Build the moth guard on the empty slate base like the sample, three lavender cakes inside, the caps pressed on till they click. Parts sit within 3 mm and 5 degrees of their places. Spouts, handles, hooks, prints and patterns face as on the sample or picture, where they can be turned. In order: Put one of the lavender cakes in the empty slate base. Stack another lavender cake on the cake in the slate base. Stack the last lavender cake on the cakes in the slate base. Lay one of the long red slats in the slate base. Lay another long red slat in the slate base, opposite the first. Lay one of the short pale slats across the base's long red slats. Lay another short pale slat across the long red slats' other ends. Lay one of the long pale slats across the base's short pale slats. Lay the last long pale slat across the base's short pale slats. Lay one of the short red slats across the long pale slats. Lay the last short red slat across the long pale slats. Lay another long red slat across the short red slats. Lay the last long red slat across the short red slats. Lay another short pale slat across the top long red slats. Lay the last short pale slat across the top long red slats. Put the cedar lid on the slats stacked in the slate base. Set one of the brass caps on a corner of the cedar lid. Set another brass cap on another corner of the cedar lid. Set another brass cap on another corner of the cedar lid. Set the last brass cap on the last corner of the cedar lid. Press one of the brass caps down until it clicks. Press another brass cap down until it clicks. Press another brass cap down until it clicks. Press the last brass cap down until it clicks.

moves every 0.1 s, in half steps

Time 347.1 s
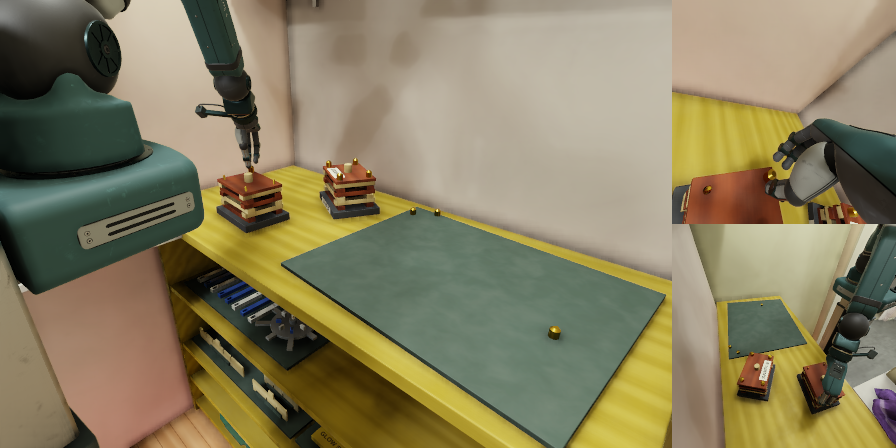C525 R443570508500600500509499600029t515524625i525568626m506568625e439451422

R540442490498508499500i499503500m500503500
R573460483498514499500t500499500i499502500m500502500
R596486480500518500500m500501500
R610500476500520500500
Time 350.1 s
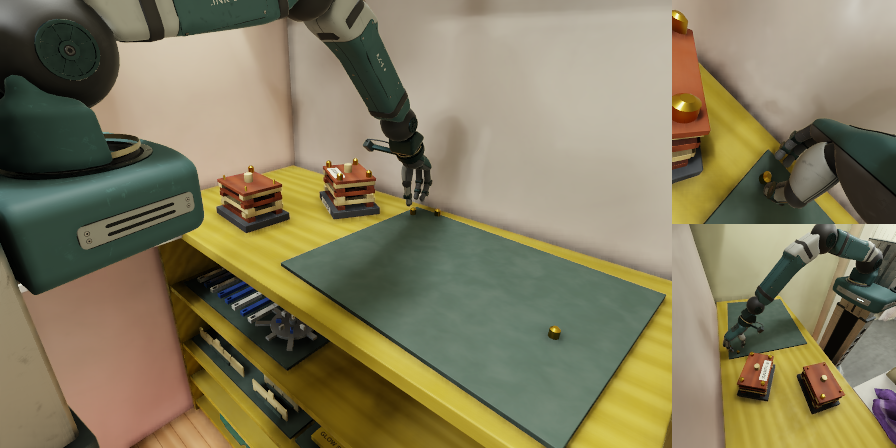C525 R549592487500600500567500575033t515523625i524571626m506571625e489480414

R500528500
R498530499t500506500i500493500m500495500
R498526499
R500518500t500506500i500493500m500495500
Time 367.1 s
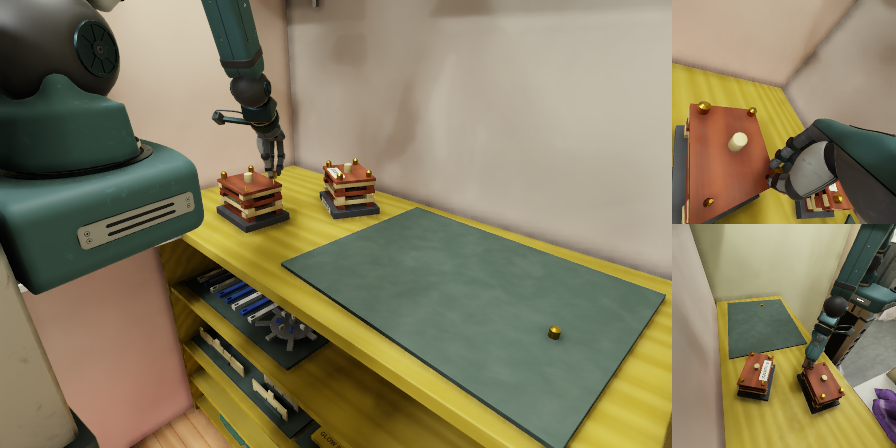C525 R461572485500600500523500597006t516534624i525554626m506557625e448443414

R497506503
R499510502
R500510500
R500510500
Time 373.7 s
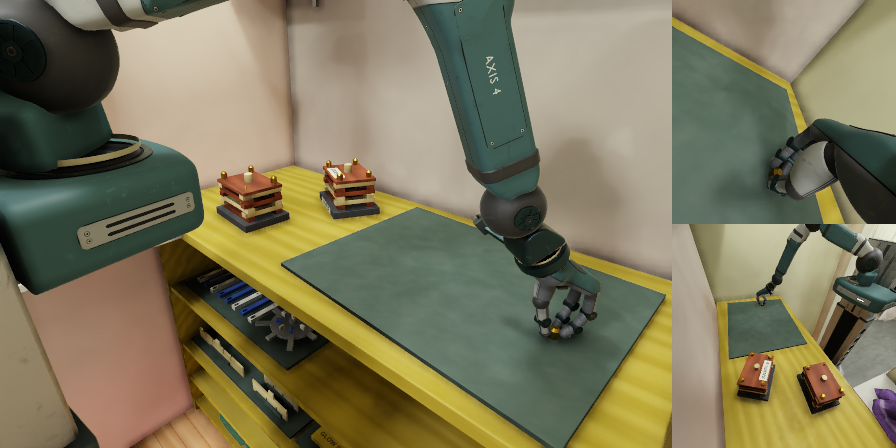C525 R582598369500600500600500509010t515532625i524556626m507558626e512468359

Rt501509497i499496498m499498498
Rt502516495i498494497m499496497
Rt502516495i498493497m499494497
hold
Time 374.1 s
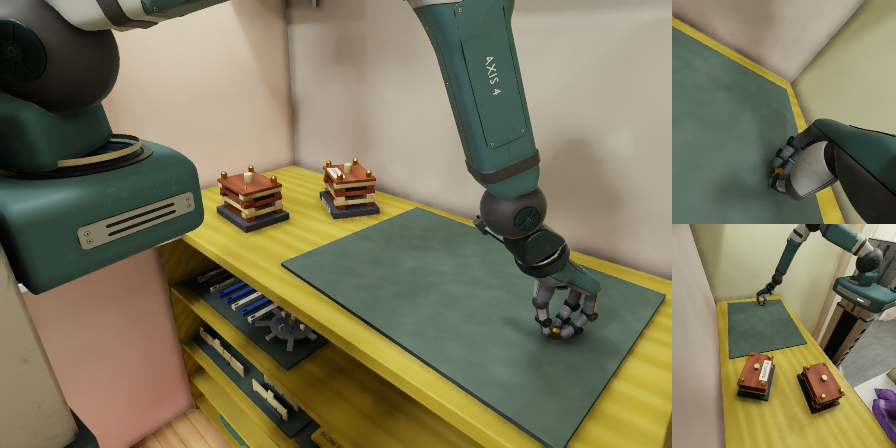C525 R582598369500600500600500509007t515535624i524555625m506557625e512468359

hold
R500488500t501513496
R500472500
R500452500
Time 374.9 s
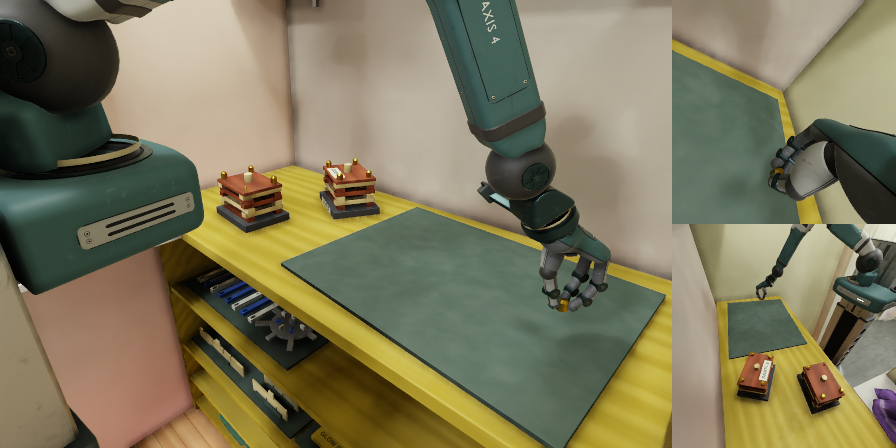C525 R582585369500600500600500509007t515534624i524555625m506557625e507458359

R500494500
hold
hold
R491498507
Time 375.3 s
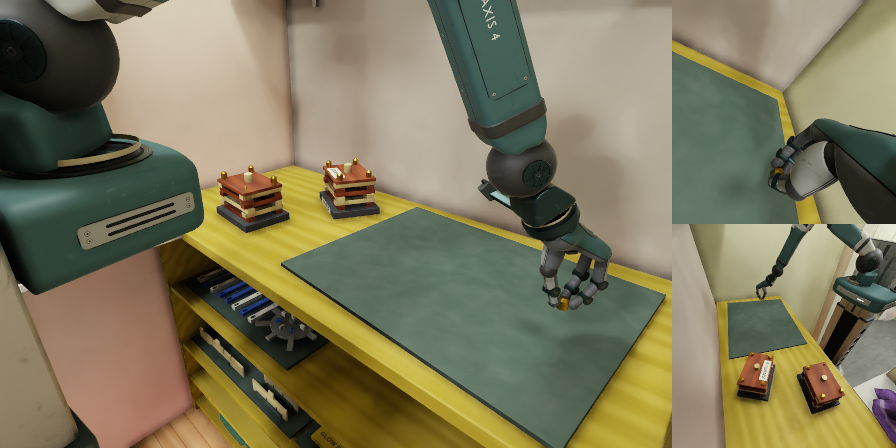C525 R582584370500600500600500509007t515534624i524555625m506557625e507457359

R478496517500496500500
R459492533500492500500
R441490548500490500500
R425486559500486500500
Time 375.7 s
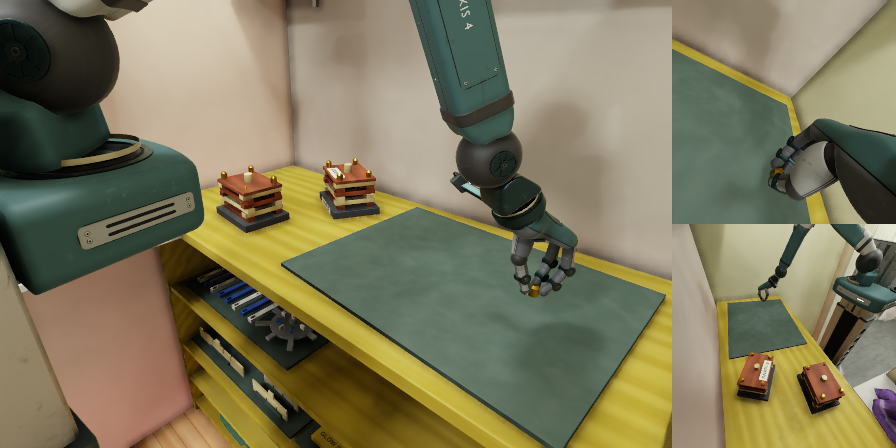C525 R574583376500600500599500514007t515534624i524555625m506557625e504453362

R419484565500484500500
R417484569500484500500
R417484570502482501500
R417486570499480502500
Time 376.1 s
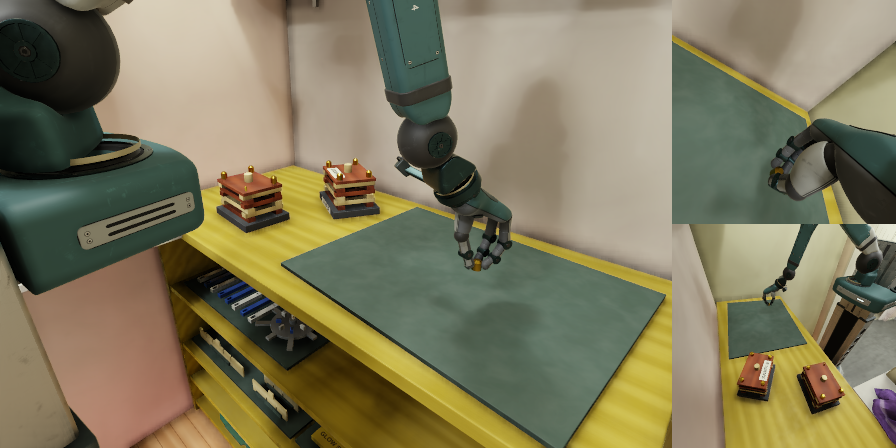C525 R556580389501600500597499526007t515534624i524555625m506557625e497445369

R415484570499480502500
R415484570502480501500
R417484570502478501500
R417486570499476502500
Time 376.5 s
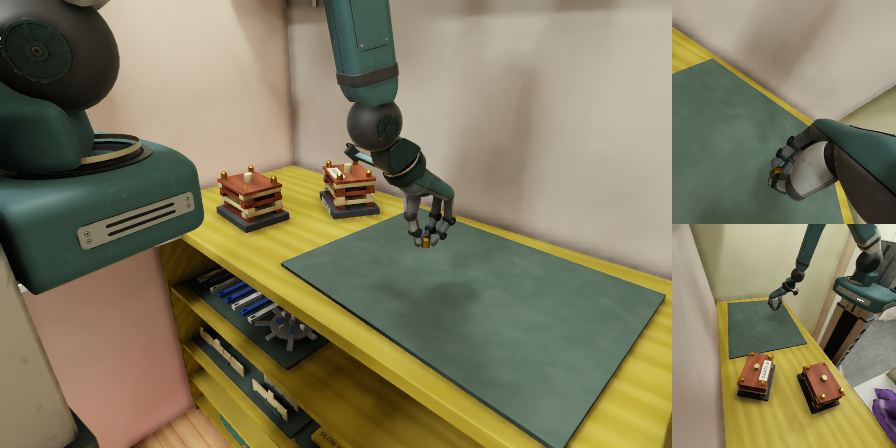C525 R538576402501600500591499541007t515534624i524555625m506557625e488440376

R417486570499476502500
R414484572502476501500
R414484572502474501500
R414484572500472500500
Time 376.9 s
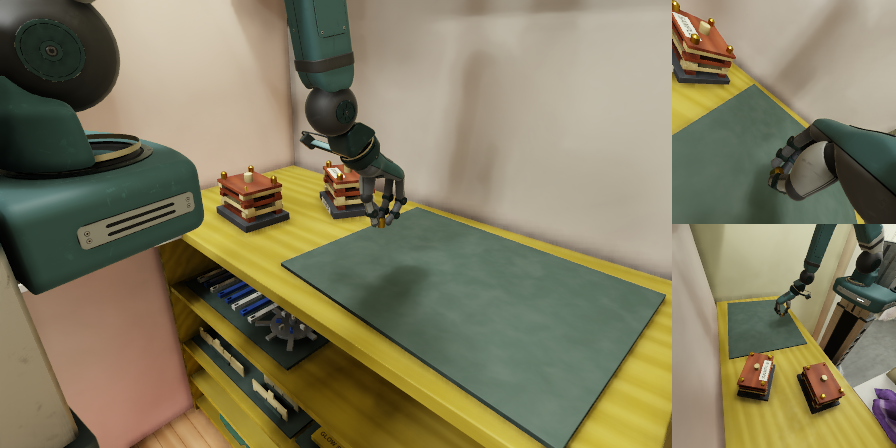C525 R518572418501600500581500559007t515535624i524555625m506557625e479435384

R414484572500472500500
R414484572501472503500t500513496i499492497
R414484572501472503500
R414484572502470501500
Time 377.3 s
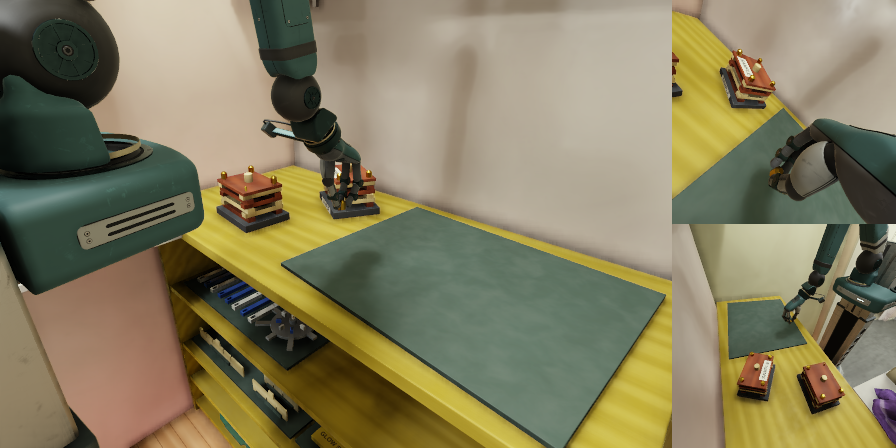C525 R500569431500600500567500574007t514535624i525555625m506558625e469432389

R414484572502470501500
R411484573499470502500
R412484571499470502500
R412484571502472501500
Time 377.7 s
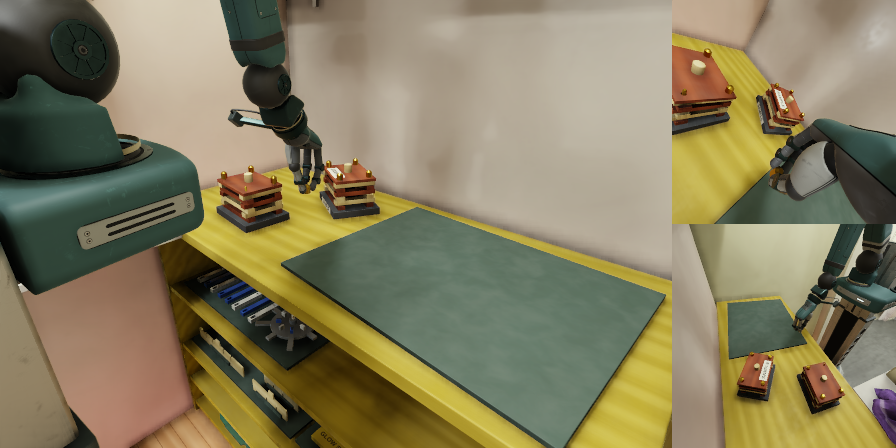C525 R482566445501600499549500587007t514535624i525554625m506558625e458430393

R411484573502472501500
R411486573501472503500
R411486573499472502500
R410492570500474500500
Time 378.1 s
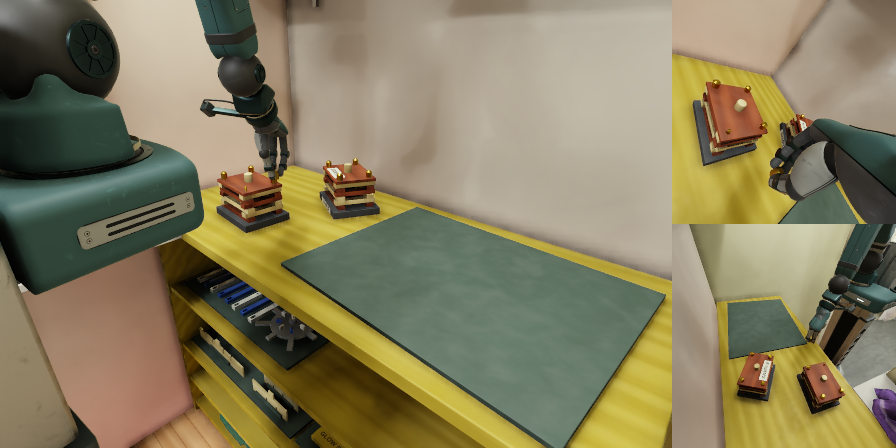C525 R464563459500600499530500595007t514535624i525554625m506558625e449429397

R413498569502476501500
R419508565502478501500
R428516558500482500500
R451528539500488500500
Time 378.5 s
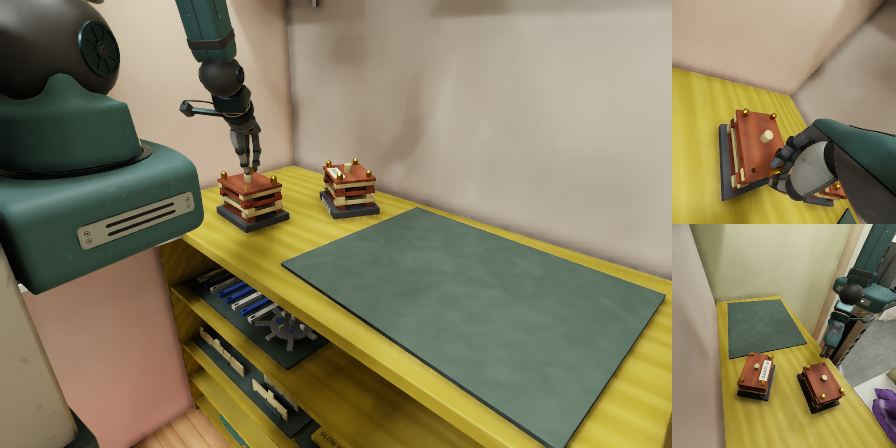C525 R448565471500600500515500599007t514535624i525554625m506558625e442432403

R470538521502494501500
R486534508
R494522504
R497510501500500500500
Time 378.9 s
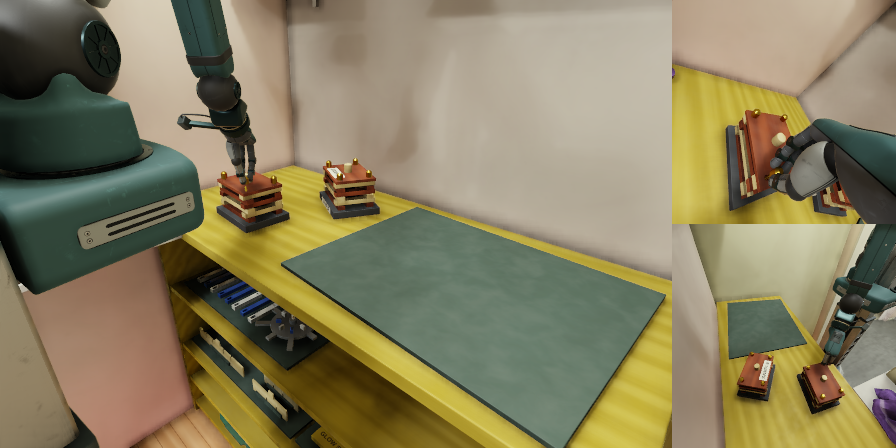C525 R446571473500600500514500599007t514535624i525554625m506558625e441437410

Rt502513496
hold
hold
hold
R500504500
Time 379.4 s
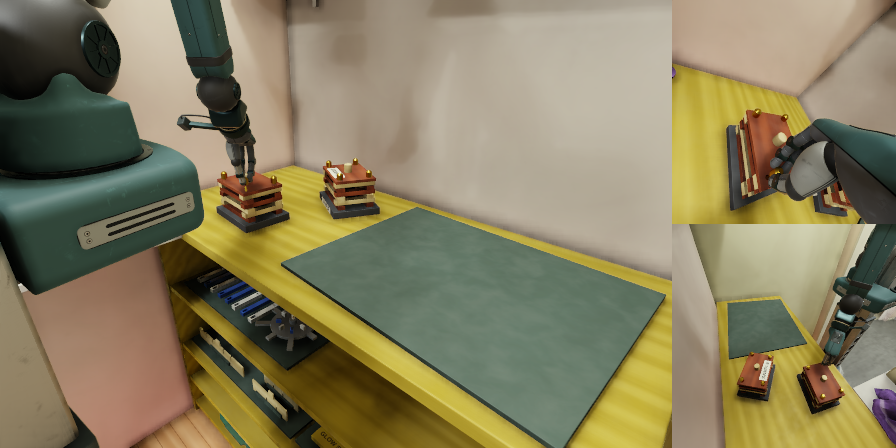C525 R446571473500600500514500599007t515534624i525554625m506558625e441438410

R500508500
R500510500
R500510500
R500508500
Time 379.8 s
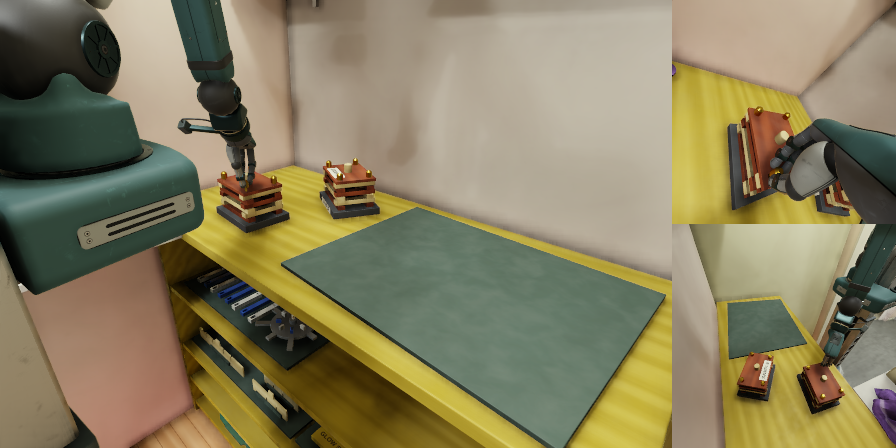C525 R446573473500600500514500599007t515534624i525554625m506558625e441439411

R500506500
hold
hold
hold
R501504498t501507498i498496499m500497499
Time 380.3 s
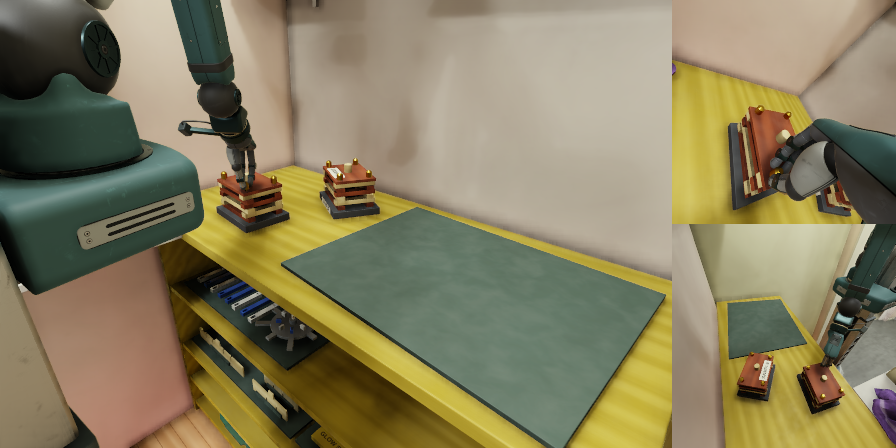C525 R446574473500600500514500599007t515534624i525554625m506558625e441440412

Rt500501500i500499500m500499500
R500504500t500498500i500502500m500502500
R500498500t500496500i501504500m500504500
R500486500t500490500i500512500m500511500
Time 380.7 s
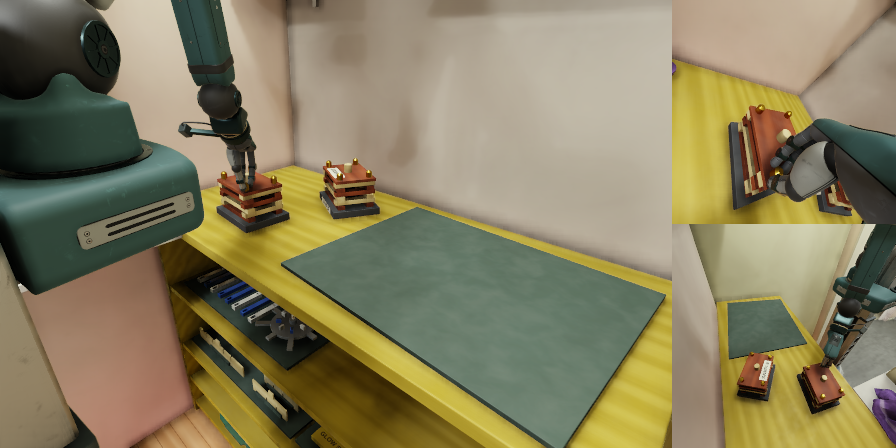C525 R446575473500600500514500599010t515532624i525556626m506559625e441440412

R500472500503500499500t500490500i499514499m500511500
R502464494511500498500t500494500i499510500m500507500
R506464491519502497500
R506476491519502497500t501501500
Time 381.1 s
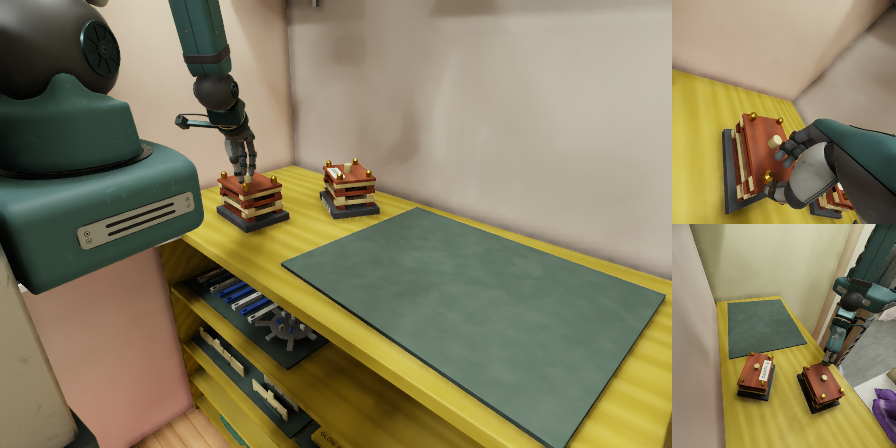C525 R446568472501600508514492599031t514524624i524569625m506569625e441436408

R503488493513500499500
R501494498507500498500
hold
R502500501
hold
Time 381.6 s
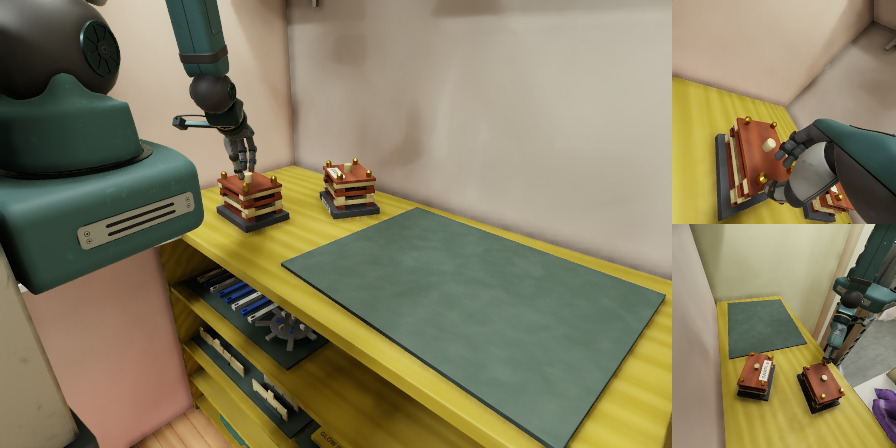C525 R447566472502599514514486598030t515524624i524570626m506569625e441435407

hold
Rt515505500i500510501m501505502
Rt540525492i502535497m501522504
Rt550545477i503561482m500555498
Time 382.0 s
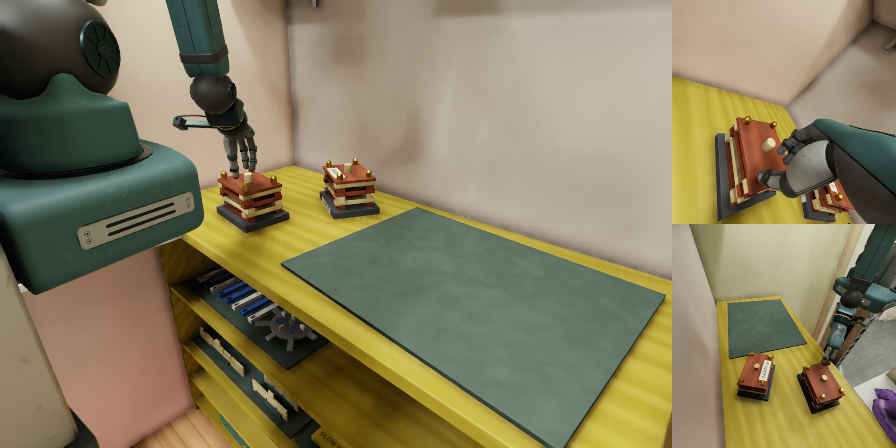C525 R447566472502599514514486598034t531530624i525581627m507576627e441435407

Rt537560461i502559474m498570482
Rt503561454i501539475m497558475
Rt489540469i500517485m498528482
Rt491517486i499504497m499510491
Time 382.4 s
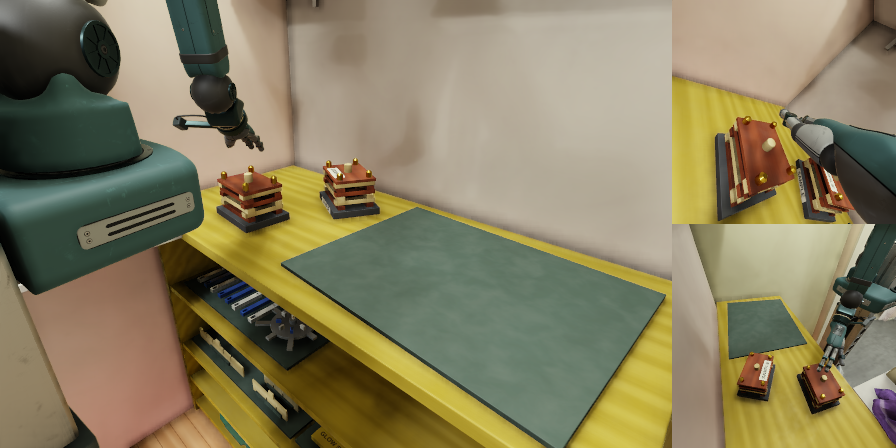C525 R447566472502599514514486598031t563598579i527640600m505647608e441435407

Rt497501501i496489511m500497503
Rt498485510i490460526m499460519
Rt488471513i491429527m500413505
Rt475459507i495422514m501405469
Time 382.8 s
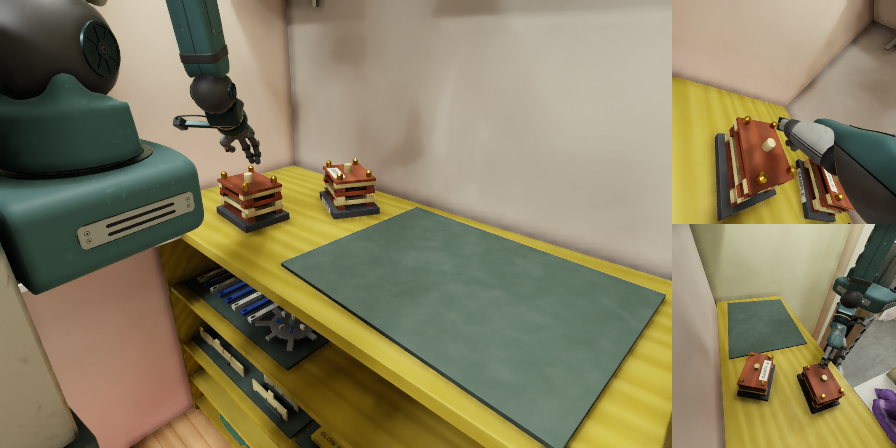C525 R447566472502599514514486598003t555589586i518606624m504608625e441435407

Rt469458496i499447502m502436450
Rt475468492m502477460
Rt486482495
Rt492495495i500497499
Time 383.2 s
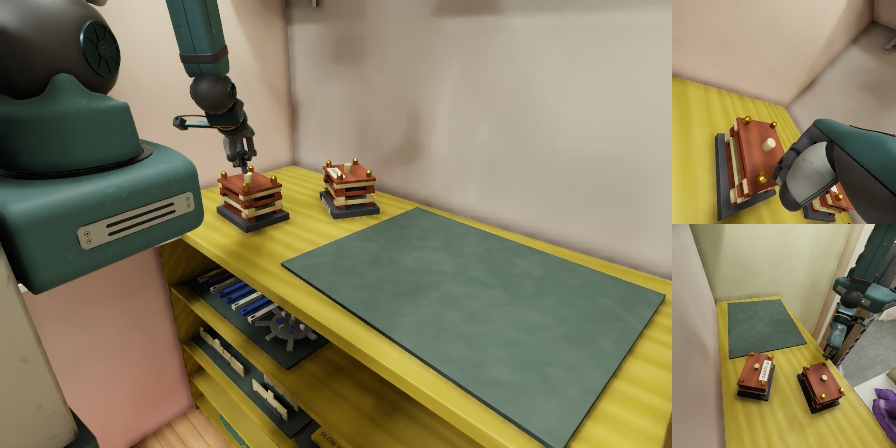C525 R447566472502599514514486598000t524545583i517551625m506543575e441435407

Rt497498498
R500508500
R500516500t499499499
R500520500
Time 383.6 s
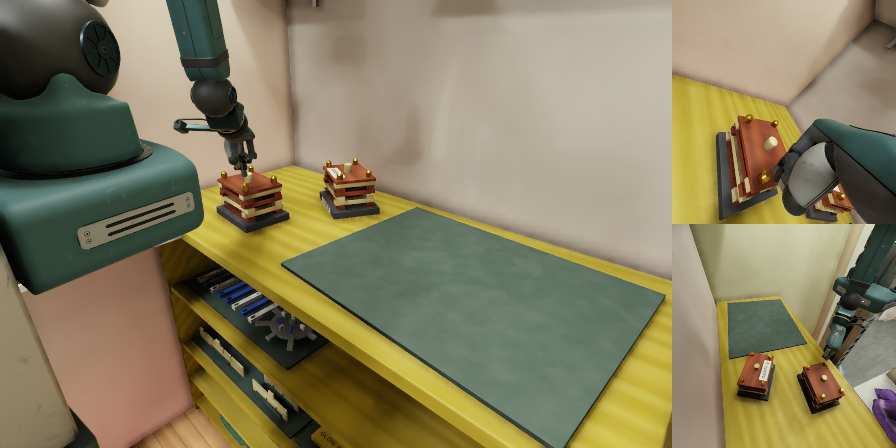C525 R447568472502599514514486598000t522544581i517547624m506543575e441436408

R500522500
R500522500
R501524498t499500500
R501526498
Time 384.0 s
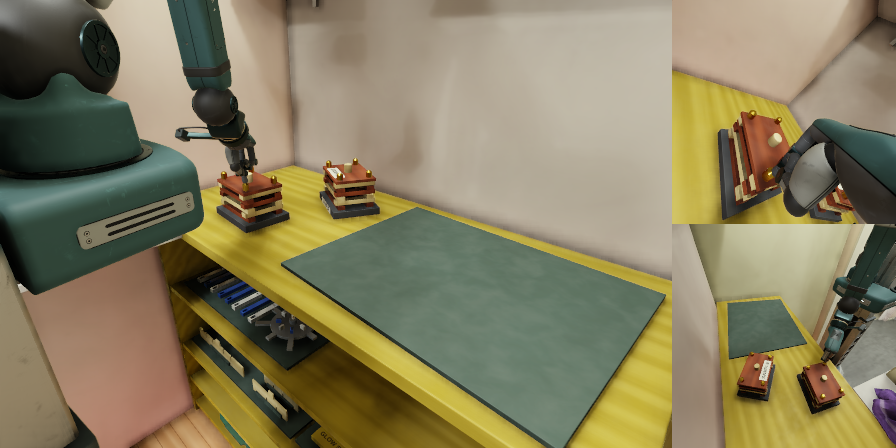C525 R447572472502599515514485598000t521544581i518546624m506543575e442439412

R500534496i500502501
R499540497
R500546496
R500548496
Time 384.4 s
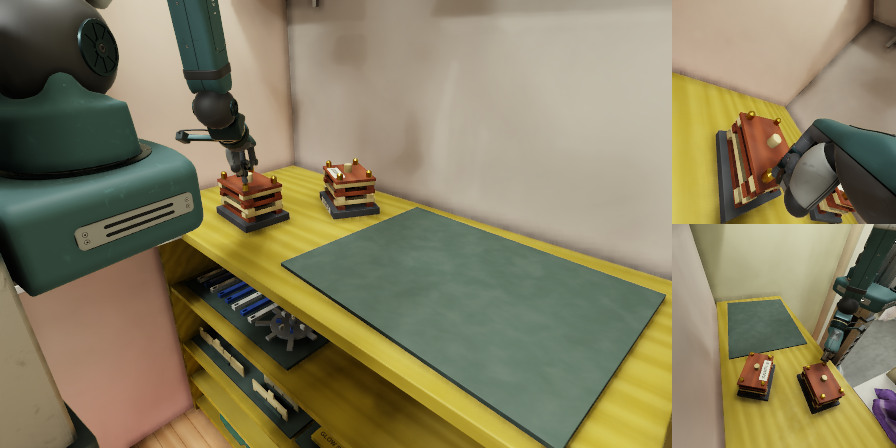C525 R447572473502599517515483597000t521544581i518544623m506543575e442440413

R500504506500500500500i499505502
hold
Ri499504501
Ri500501500
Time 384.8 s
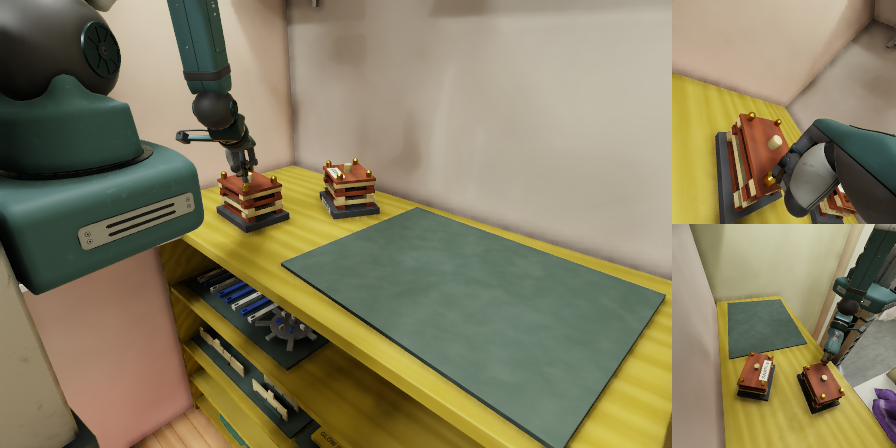C525 R446572474502599517514483597000t521544581i517548624m506543575e442441413

hold
Ri500502501
R501492496498500499500i500502501
R503480493496500500500i499503501
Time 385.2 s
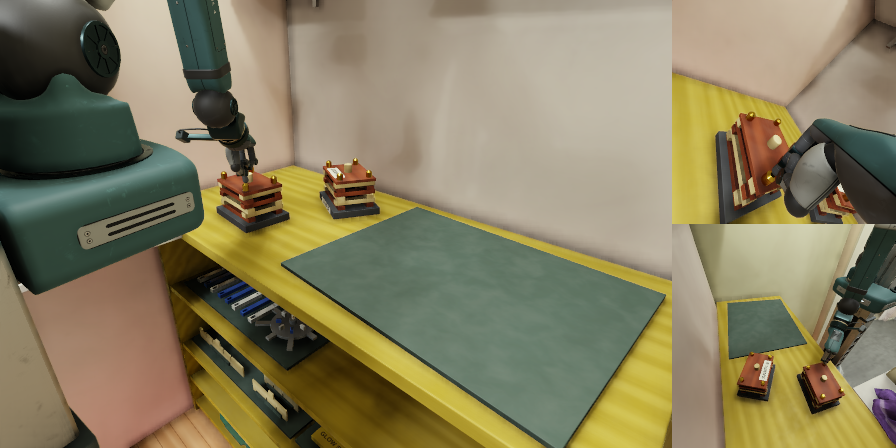C525 R447572473502599517514483598000t521544581i517548625m506543575e442440412

R517472505496504500500
R535472520496506500500i499500500
R551480535496508500500i500499500
R559492542498510499500
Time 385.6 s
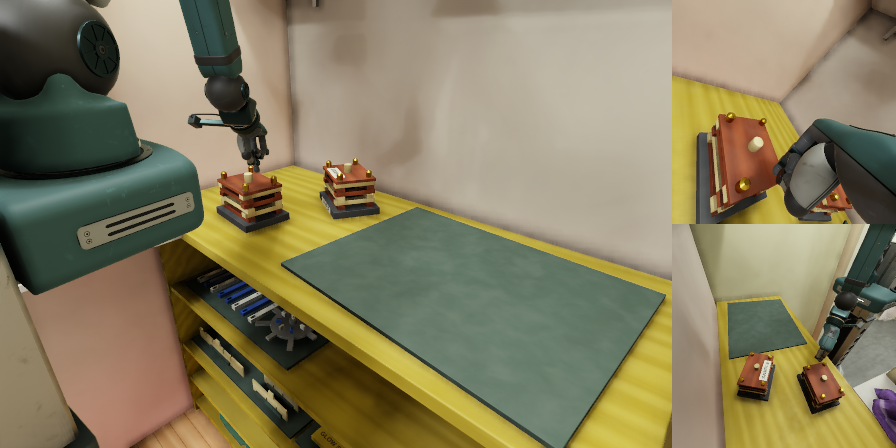C525 R454567478503599513519487597000t521544581i517548625m506543575e444437409

R555504541500510500500
R541516531
R525518518501504498500
R510518506
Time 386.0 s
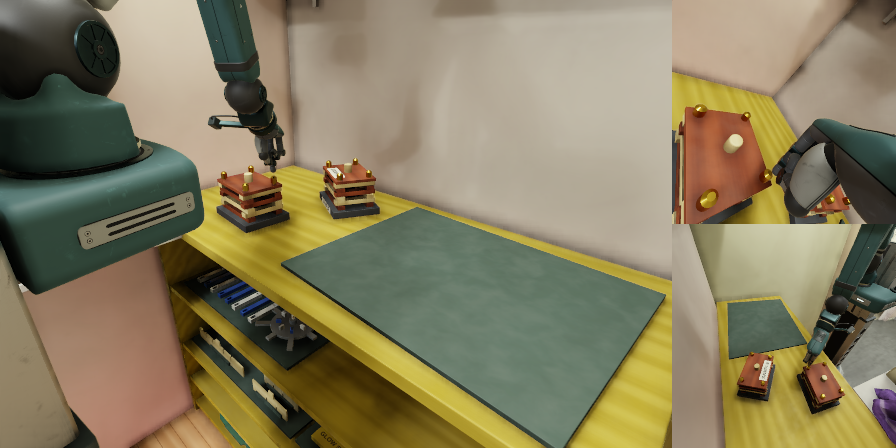C525 R462570484503599513523487596000t521544581i517548625m506543575e448441412

R503510499
R501504498
hold
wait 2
R498508499
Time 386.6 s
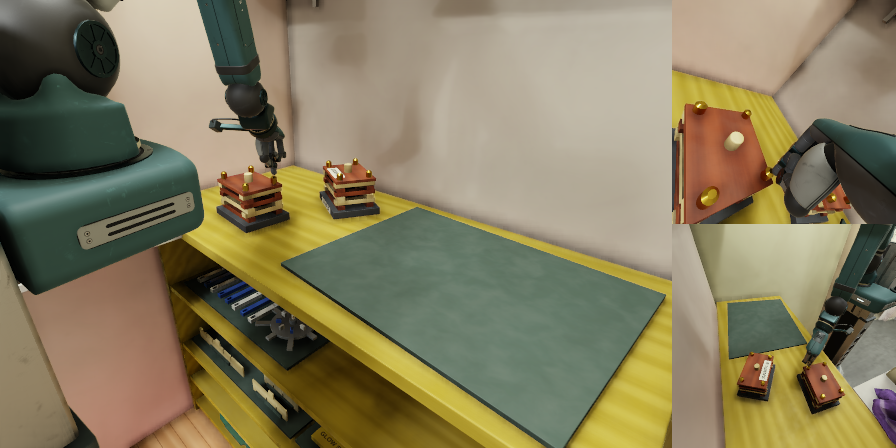C525 R462571484504599513523486596000t521544581i517548625m506543575e448442413

R498518499502502501500
R499524502
R499530497i500501500
R499538497i500501500
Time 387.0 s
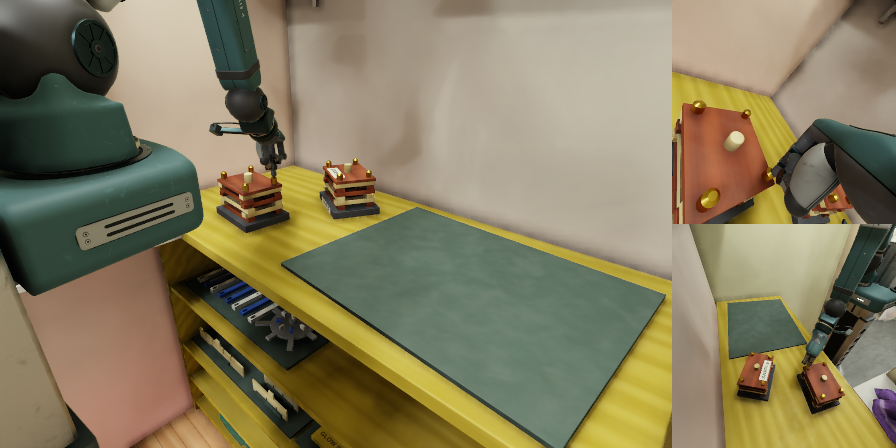C525 R462572485503599516524484596000t521544581i518546624m506543575e449444415

R497544497i500501500
Ri500501501
Ri499503502
hold
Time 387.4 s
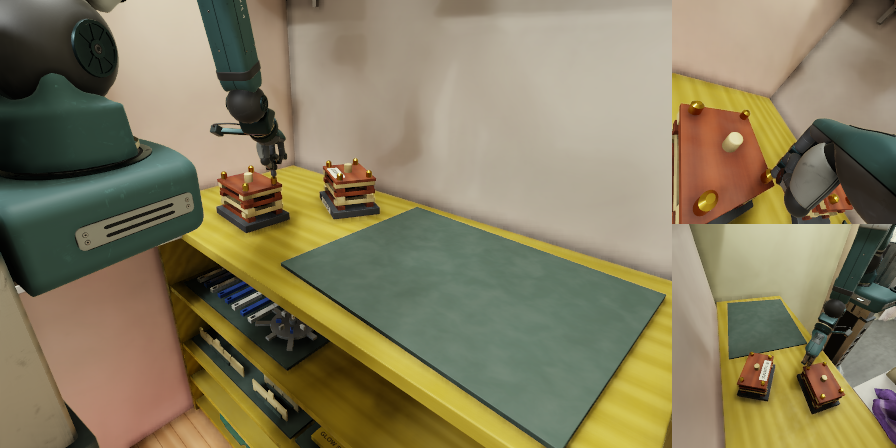C525 R462572485503599517524483595000t521544581i518543623m506543575e449444415

Ri499505502
Ri499504501
R498532495i499505502
R496520494i499507502
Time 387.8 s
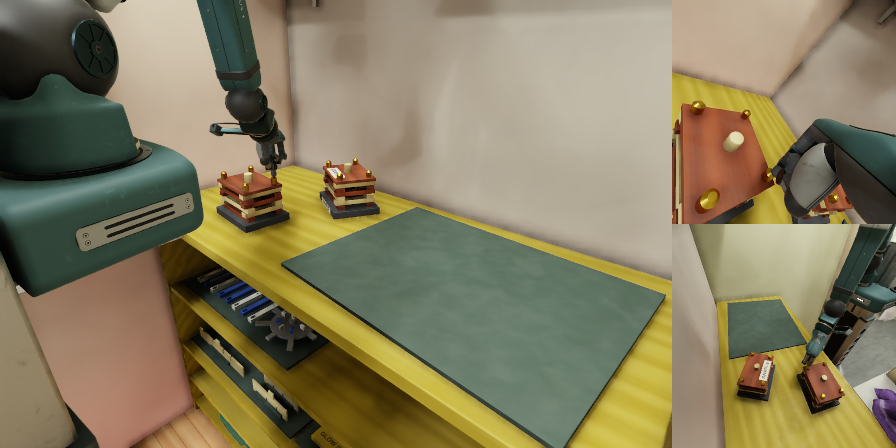C525 R462572485503599516524483596000t521544581i518545623m506543575e449444415

R497496497i499507502
R495474502496498500500i499506502
R480466524498494499500i500502501
R465474544500490500500i500498499
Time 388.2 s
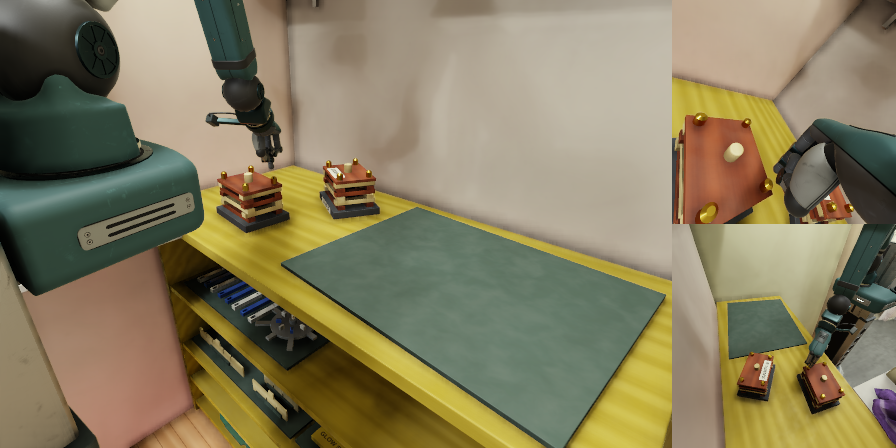C525 R459568486503599514522486596000t521544581i517552626m506543575e447441412

R457488561500488500500i501496499
R450498566500488500500
R449500564500488500500i500498500
R451500558500488500500
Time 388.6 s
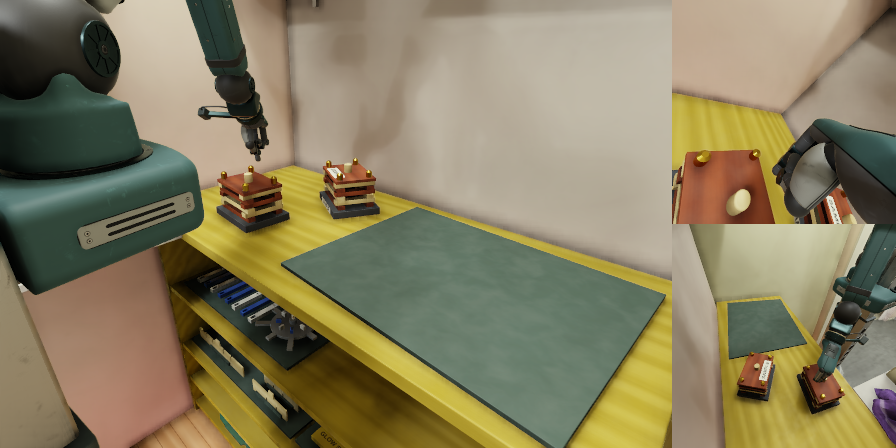C525 R448566501502599514513486598000t521544581i517548625m506543575e442444416

R460508547500492500500
R472516534502494501500
R483520517
R491516505
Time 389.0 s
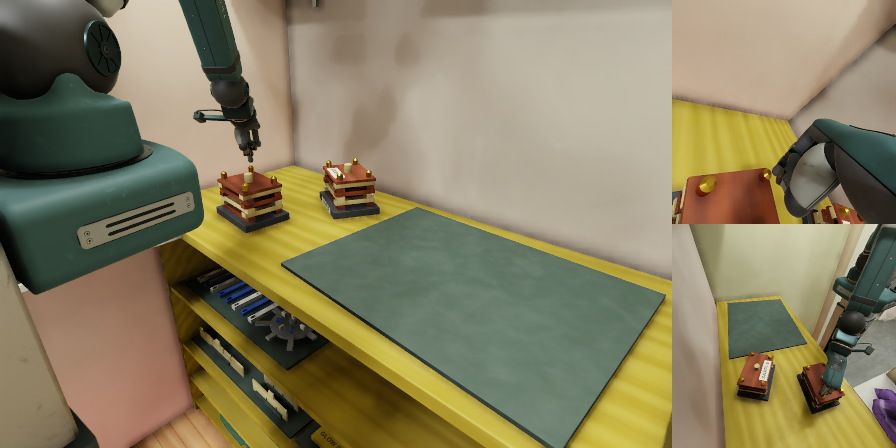C525 R443570507501599514509486599000t521544581i517547624m506543575e439449420

R498508499
R500504500
hold
hold
hold
